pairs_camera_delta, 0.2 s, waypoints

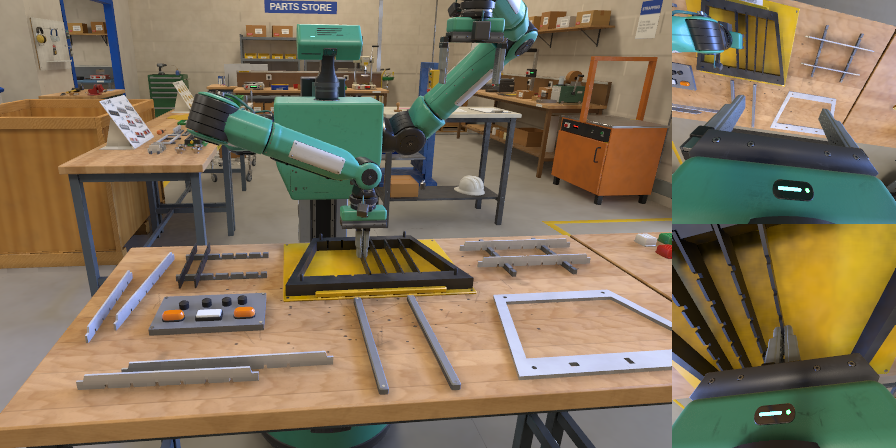R 67 73 1198, -1 94 34, -99 3 -10, 3. L 293 -319 1019, -1 94 34, 99 -2 10, 110. Base. Camera 509, 1 -94 -34

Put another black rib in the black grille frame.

R: position x=+0 y=+5 z=+2 grip=-3 | L: position x=+0 y=+0 z=+0 rotation rx=+0.0 ry=+0.0 rz=+0.0 | base forward=+0 left=+0 turn_left=+0.0
